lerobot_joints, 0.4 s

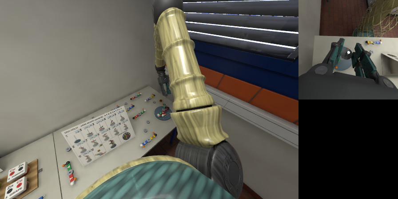R joints 132 23 -30 93 -5 -73 -18, 517 -624 287, -61 20 -77, 32 95 0, 33. Torso joints 788. Base. Head -42 43. Camera 112 -56 841, 54 -49 -68, -67 -74 0
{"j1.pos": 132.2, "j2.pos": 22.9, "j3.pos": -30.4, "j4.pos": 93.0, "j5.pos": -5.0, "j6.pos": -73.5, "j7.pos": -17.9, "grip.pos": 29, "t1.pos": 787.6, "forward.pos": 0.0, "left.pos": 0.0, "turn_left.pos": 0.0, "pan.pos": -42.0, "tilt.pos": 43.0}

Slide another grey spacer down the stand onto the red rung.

{"j1.pos": 126.5, "j2.pos": 24.9, "j3.pos": -27.9, "j4.pos": 91.4, "j5.pos": -4.3, "j6.pos": -69.3, "j7.pos": -17.3, "grip.pos": 0, "t1.pos": 787.6, "forward.pos": 0.0, "left.pos": 0.0, "turn_left.pos": 0.0, "pan.pos": -42.0, "tilt.pos": 43.0}
